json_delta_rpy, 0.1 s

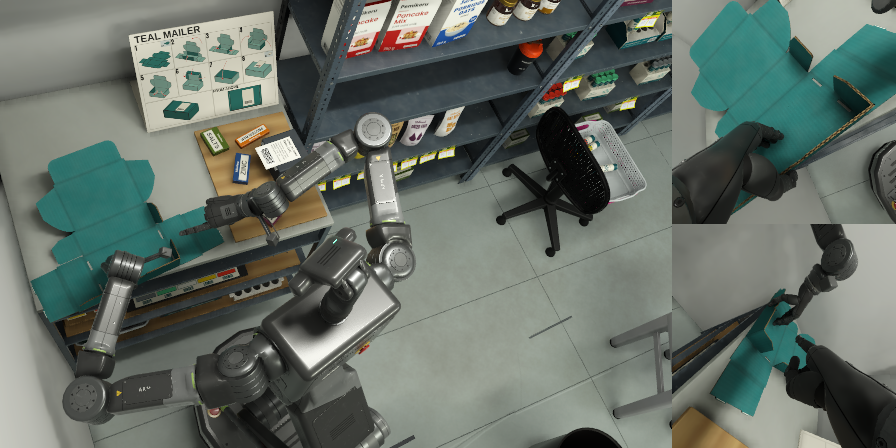R 421 -1 990, 45 -9 -89, 23 97 2, 0, tips 25 84 87, 27 145 96, 5 40 64, -10 38 58, -21 37 54. L 422 258 896, -30 6 -95, -94 18 30, 60, tips 19 -32 123, 21 -106 124, 5 -109 125, -13 -107 122, -28 -104 102. Base. Camera -145 512 2620, 20 -42 -88, -62 -75 22

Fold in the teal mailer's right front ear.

{"right": {"position": {"x": 3.6, "y": 5.3, "z": 3.7}, "rotation": {"roll": -1.2, "pitch": -3.2, "yaw": 1.2}}, "left": {"position": {"x": 0.2, "y": -0.7, "z": 1.2}, "rotation": {"roll": 0.0, "pitch": -0.1, "yaw": 0.3}, "grip": 0.67, "thumb": {"thumb_x": -0.5, "thumb_y": 3.2, "thumb_z": 1.6}}}
